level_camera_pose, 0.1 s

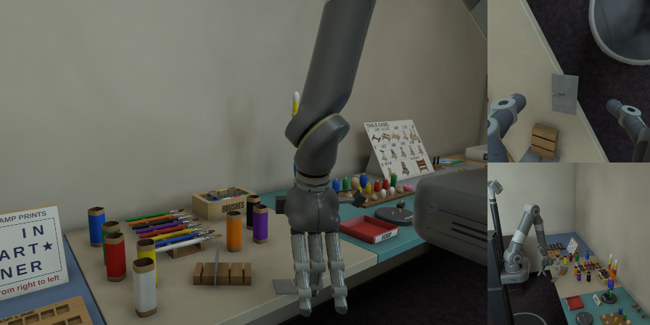R 126 328 637, 2 97 26, 7 26 -96, 117, tips 0 -74 176, 30 125 157, 0 66 178, -30 124 157. Base. Camera 403, 0 20 98, 100 0 0
R531582409502597526507526404117t500500500i500500500m500500500r500500500 B500500500

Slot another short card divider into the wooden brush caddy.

R532582406504592540505540408098t500508499i500499500m500487500r500500501
